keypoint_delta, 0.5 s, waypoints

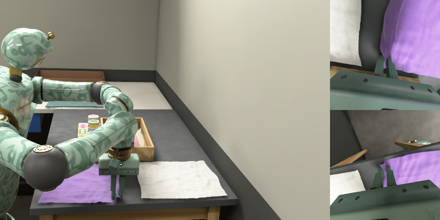R -104 571 1001, -3 100 -1, -98 -3 -19, 10. L -134 571 1196, -3 100 -1, -98 -4 -18, 9. Base. Camera 585, 2 29 96, 100 -6 0

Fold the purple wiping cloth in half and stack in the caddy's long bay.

R497502500494500499502500501 L496502499505500503495500501 B500500500
